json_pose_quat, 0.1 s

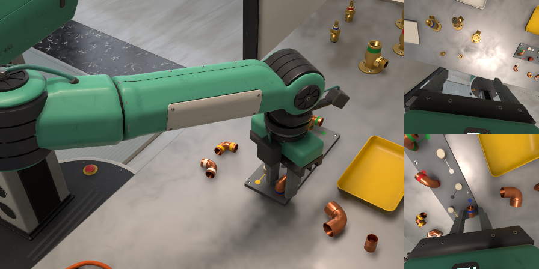R 687 -40 29, 0 -1 -100, 94 -35 0, 32. L 603 374 245, 0 0 -100, 0 -100 0, 110. Camera 904 -583 688, -41 60 -69, 85 52 -5
{"right": {"position": [0.687, -0.040, 0.029], "rotation": [0.004, 0.822, 0.569, -0.005], "gripper": 0.032}, "left": {"position": [0.603, 0.374, 0.245], "rotation": [0.001, 1.000, 0.000, -0.001], "gripper": 0.110}}

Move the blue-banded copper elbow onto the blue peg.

{"right": {"position": [0.687, -0.040, 0.030], "rotation": [0.004, 0.822, 0.569, -0.003], "gripper": 0.033}, "left": {"position": [0.602, 0.374, 0.245], "rotation": [0.000, 1.000, 0.000, -0.001]}}
